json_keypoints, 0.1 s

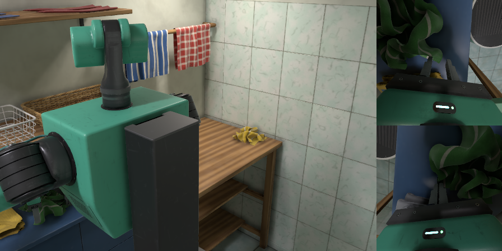R 573 -84 14, 4 3 -100, 84 55 4, 2. L 547 68 36, 3 -2 -100, -94 34 -3, 35. Base. Camera -681 517 894, 63 -67 -38, -73 -68 0
{"right": {"points": [568.4, -87.1, 134.3, 563.6, -90.0, 13.9, 582.0, -78.1, 14.9]}, "left": {"points": [544.2, 70.1, 155.8, 521.6, 77.6, 35.1, 573.3, 58.9, 36.7]}, "base": [0.0, 0.0, 0.000]}

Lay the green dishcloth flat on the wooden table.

{"right": {"points": [568.3, -87.4, 130.4, 563.8, -90.4, 10.1, 581.3, -79.0, 10.9]}, "left": {"points": [544.3, 70.2, 150.0, 521.5, 77.7, 29.2, 573.2, 59.0, 30.8]}}
